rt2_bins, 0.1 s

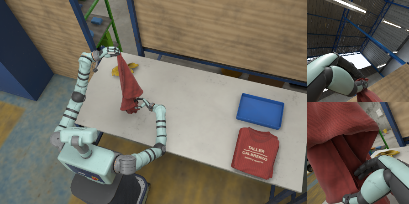R 522 -69 1107, -46 87 -21, 88 47 0, 43, tips 13 12 105, 17 67 105, 4 68 105. L 556 -29 1636, 43 -82 -37, -17 33 -93, 0, tips 15 -34 103, 17 -48 105, 4 -46 104. Base. Camera -344 -700 2877, 45 25 -86, 34 -94 -9

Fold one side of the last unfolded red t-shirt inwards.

0 128 128 128 128 128 128 116 128 128 128 128 128 128 128 128 128 128 128 128 128 128 128 255 128 128 128 128 128 128 128 128 128 128 128 128
